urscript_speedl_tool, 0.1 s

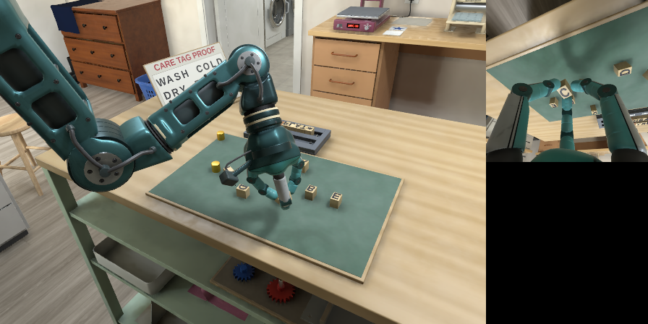R 47 419 515, 18 97 14, -15 -11 98, 22, tips 0 -21 152, 14 8 150, -18 11 152. Base. Camera 494, -3 55 83, 100 6 0

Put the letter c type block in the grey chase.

speedl(in_tool([-0.045, 0.177, 0.029, -0.64, -0.70, 1.15]), a=5)
rq_move(242)
set_thumb([0.000, 0.000, 0.000])
set_index([0.000, 0.000, 0.000])
set_middle([0.000, 0.000, 0.000])
set_base([0.000, 0.000, 0.00])
